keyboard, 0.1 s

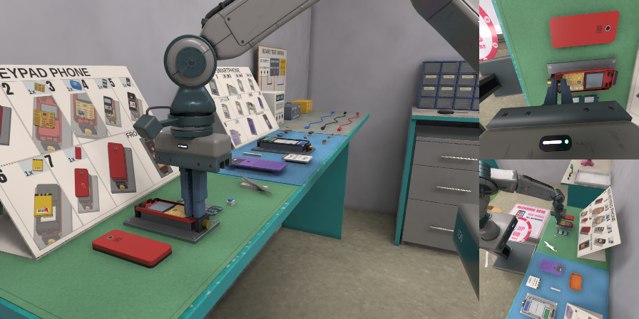R -73 213 482, -1 100 0, -89 -1 45, 7. Camera 255, 0 27 96, 100 1 0

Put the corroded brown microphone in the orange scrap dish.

> a1 s1 x3
